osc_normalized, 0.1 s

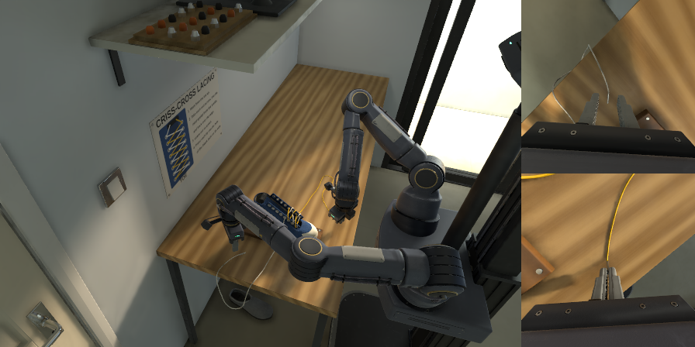R 310 -143 33, -2 -29 -96, -56 -79 25, 2. L 662 122 78, 0 1 -100, 61 -79 -1, 30. Base. Camera 363 818 1047, 21 -73 -65, -96 -28 0

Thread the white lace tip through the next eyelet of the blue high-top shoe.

[-0.003, 0.009, 0.000, -0.005, 0.000, 0.000, 0.45, 0.000, 0.000, 0.000, 0.000, 0.000, 0.000, 0.46, 0.000, 0.000, 0.000]
